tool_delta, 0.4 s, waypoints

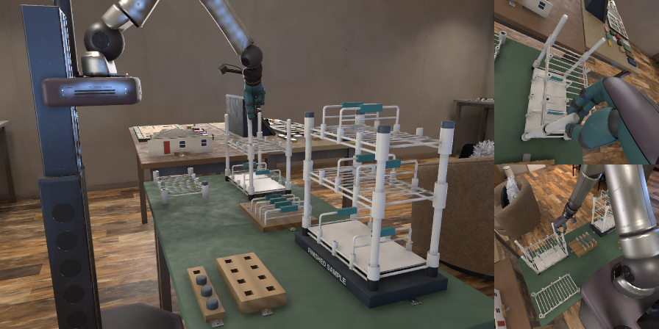R 10 149 1420, 1 100 0, 7 0 100, 7, tips 15 34 124, 24 59 125, 6 52 124, -10 43 56, -22 42 51. Base. Camera 481, 0 23 97, 100 1 0

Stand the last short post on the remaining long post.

R500500526500500500493t501507498i499494498m500498499r500500500l501499501 B500500500
